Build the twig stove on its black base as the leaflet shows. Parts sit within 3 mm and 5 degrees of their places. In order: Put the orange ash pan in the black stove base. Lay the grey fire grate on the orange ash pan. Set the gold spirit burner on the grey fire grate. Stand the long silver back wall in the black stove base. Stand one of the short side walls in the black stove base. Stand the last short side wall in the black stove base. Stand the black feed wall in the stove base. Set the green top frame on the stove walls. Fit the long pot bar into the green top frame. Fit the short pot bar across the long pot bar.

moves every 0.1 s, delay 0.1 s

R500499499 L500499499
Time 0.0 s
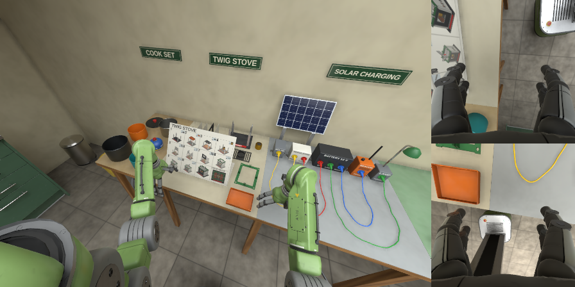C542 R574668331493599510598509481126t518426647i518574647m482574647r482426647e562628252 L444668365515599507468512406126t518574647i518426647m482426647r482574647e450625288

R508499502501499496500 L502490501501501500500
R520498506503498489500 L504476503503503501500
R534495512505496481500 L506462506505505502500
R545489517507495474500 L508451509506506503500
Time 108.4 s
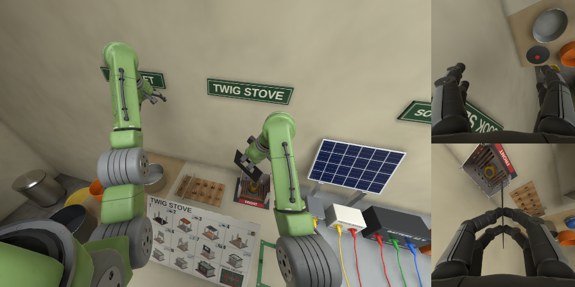C542 R544618352486594531429512430000t518494646i518505646m482505646r482494646e556598266 L435581400493588547437532430126t518574647i518426647m482426647r482574647e449574311

R523512497495481498500
R519515498494481499500
R517519499493482500500
R514522500494482500500
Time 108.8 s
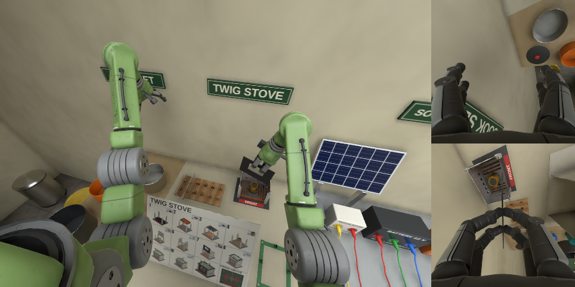C542 R552623351481596521449508415000t518494646i518505646m482505646r482494646e559597269 L435581400493588547437532430126t518574647i518426647m482426647r482574647e449574311

R512525500494483500500
R508526500495487501500
R506524499497491501500
R503515499
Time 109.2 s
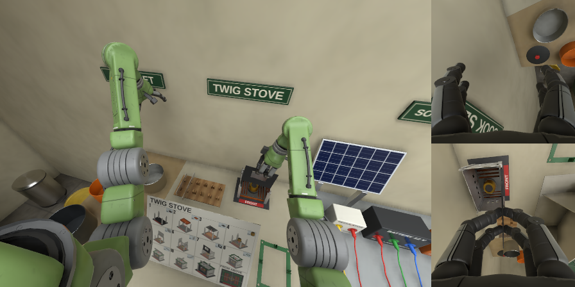C542 R557633351477597507470500405000t518494646i518505646m482505646r482494646e562598274 L435581400493588547437532430126t518574647i518426647m482426647r482574647e449574311

hold
hold
hold
hold
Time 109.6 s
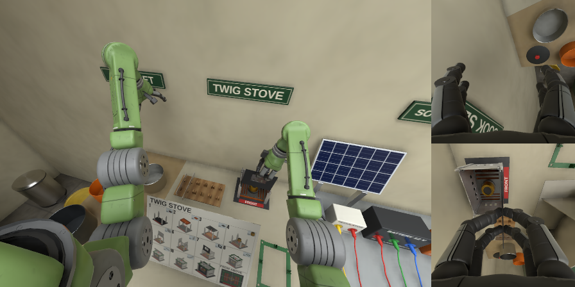C542 R557637351476597505474499403000t518494646i518505646m482505646r482494646e562600274 L435581400493588547437532430126t518574647i518426647m482426647r482574647e449574311

hold
hold
hold
hold
hold
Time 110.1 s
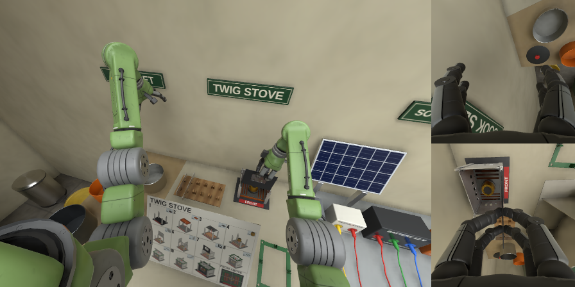C542 R557637351477597505474499404000t518494646i518505646m482505646r482494646e562600274 L435581400493588547437532430126t518574647i518426647m482426647r482574647e449574311

hold
hold
hold
R500500498
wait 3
R500499499499499501500
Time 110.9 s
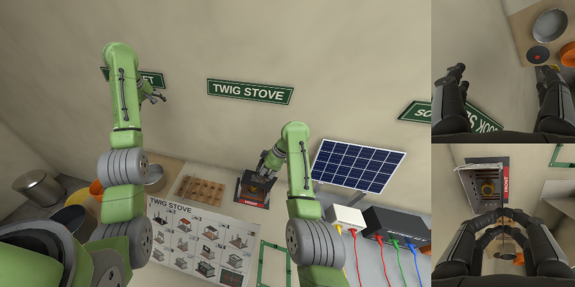C542 R557638351476597505474499404000t518494646i518505646m482505646r482494646e562600274 L435581400493588547437532430126t518574647i518426647m482426647r482574647e449574311

hold
R500499499499499501500
R500502498
R500504498
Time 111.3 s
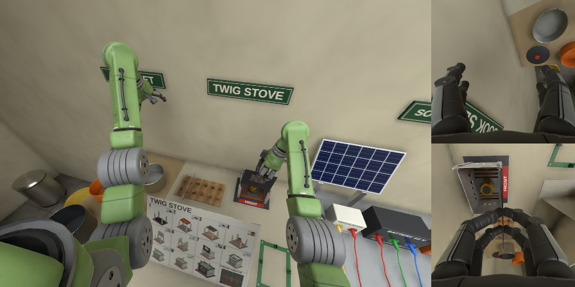C542 R557638351475597504475497403000t518494646i518505646m482505646r482494646e562599275 L435581400493588547437532430126t518574647i518426647m482426647r482574647e449574311

R500505498
R500504498
R500504498
R501504499
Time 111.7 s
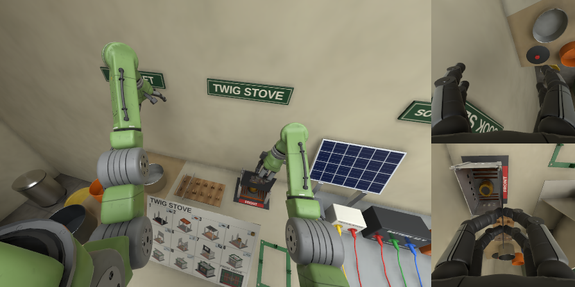C542 R557640351475597503475497403000t518494646i518505646m482505646r482494646e562601275 L435581400493588547437532430126t518574647i518426647m482426647r482574647e449574311

R501504499
R501504499
R500504498
R500503498
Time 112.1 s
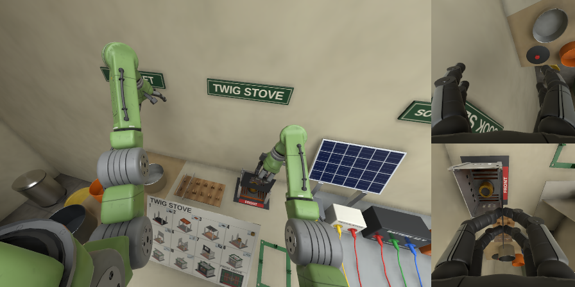C542 R557643351475597503475497403000t518494646i518505646m482505646r482494646e562603275 L435581400493588547437532430126t518574647i518426647m482426647r482574647e449574311

R501502498500500499500
R502501498
R501500498500499498500
R500501499500500498500
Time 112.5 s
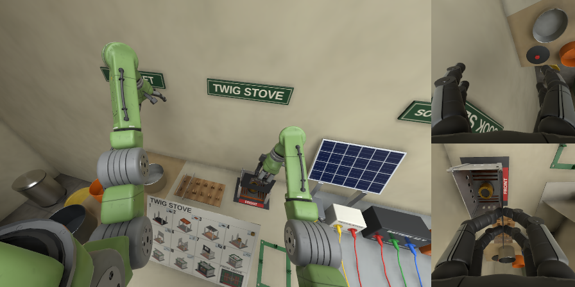C542 R557644351477597503475497403000t518494646i518505646m482505646r482494646e562603275 L435581400493588547437532430126t518574647i518426647m482426647r482574647e449574311

R499501499499500497500
R498502499499500497500
R497502499499500497500
R497502499500500497500
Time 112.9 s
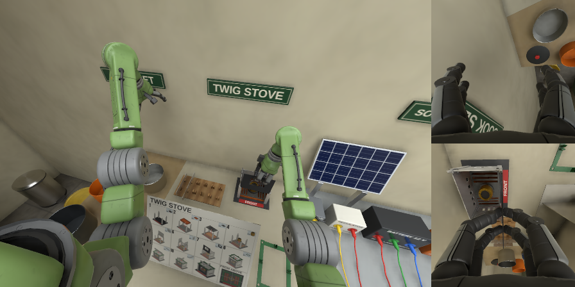C542 R556645351480598502475497403000t518494646i518505646m482505646r482494646e561603275 L435581400493588547437532430126t518574647i518426647m482426647r482574647e449574311

R497502499500500497500
R498504499
R499505499
R499505499
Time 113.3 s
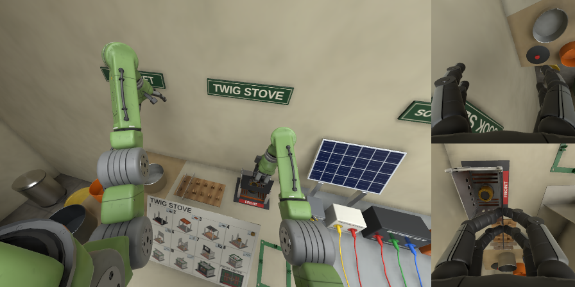C542 R555647352484599502475497403000t518494646i518505646m482505646r482494645e560604276 L435581400493588547437532430126t518574647i518426647m482426647r482574647e449574311

R499507499t499525484i501466475m501465475r501535475
R501499499
R500499498
R500499499
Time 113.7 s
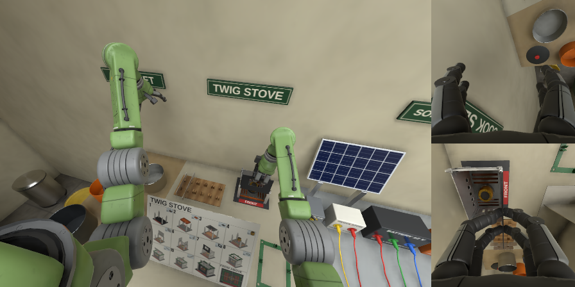C542 R555647352484599502475497403000t518494645i518505645m482505646r482494645e560604277 L435581400493588547437532430126t518574647i518426647m482426647r482574647e449574311

hold
hold
hold
R500492498500500500500
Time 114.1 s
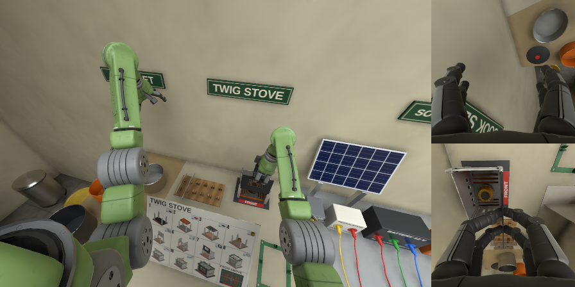C542 R555647352484599501475497403000t518494645i518506645m482505646r482494645e560604276 L435581400493588547437532430126t518574647i518426647m482426647r482574647e449574311

R500485498
R500481499
R501483499500500501500
R503486498500500503500
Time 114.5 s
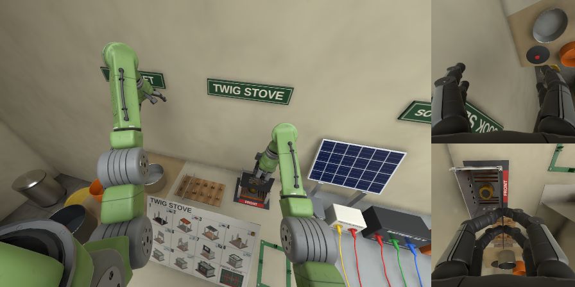C542 R555641352483599501475497403000t518494645i518505645m482505646r482494645e560600276 L435581400493588547437532430126t518574647i518426647m482426647r482574647e449574311

R504490497501500504500
R505493497502500505500
R505494497501500505500
hold
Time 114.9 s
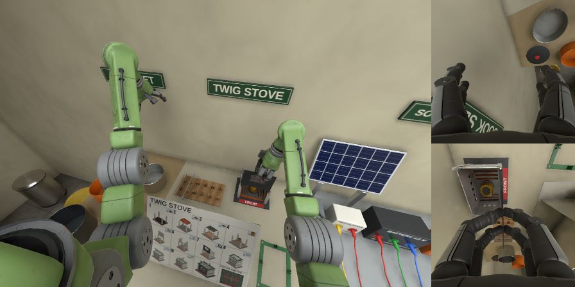C542 R556638351478597503475497403000t518494645i518505645m482505646r482494645e561599276 L435581400493588547437532430126t518574647i518426647m482426647r482574647e449574311

R501498498500500501500
hold
hold
hold
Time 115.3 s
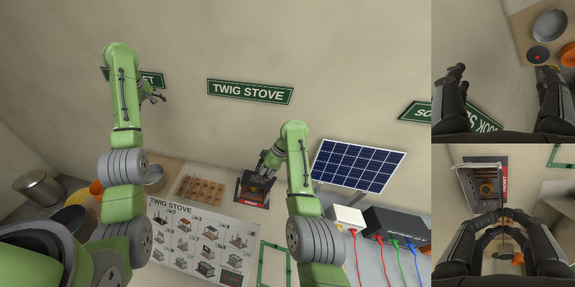C542 R556637351476597503475497403000t518494645i518505645m482505646r482494645e562598275 L435581400493588547437532430126t518574647i518426647m482426647r482574647e449574311

hold
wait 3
R501499499501500501500
R502499499
R502500499501499500500
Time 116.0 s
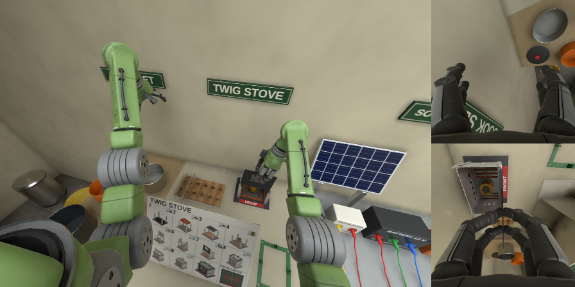C542 R557637351476597503475497403000t518494645i518505645m482505646r482494645e562599275 L435581400493588547437532430126t518574647i518426647m482426647r482574647e449574311

R501501499
R500503499
R500504499
R501505499
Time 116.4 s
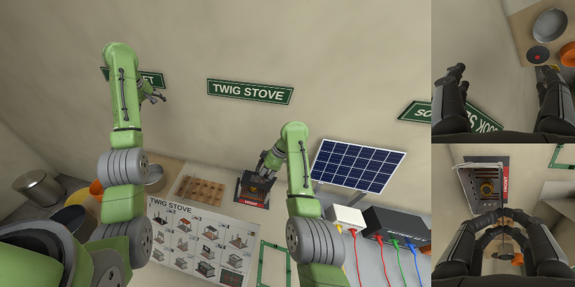C542 R557639351476597504476498403000t518494645i518505645m482505646r482494645e562600275 L435581400493588547437532430126t518574647i518426647m482426647r482574647e449574311

R501505498
R501504498
R500504498
R500504498
